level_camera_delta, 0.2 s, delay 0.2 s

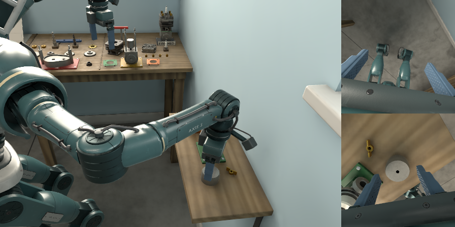R 138 569 537, 0 100 0, -37 0 -93, 69. L -245 403 1014, 0 100 0, 69 0 -72, 110. Base. Camera 622, 2 59 81, 100 -4 0

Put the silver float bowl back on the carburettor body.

R500517500500500500500 L500500500 B500500500
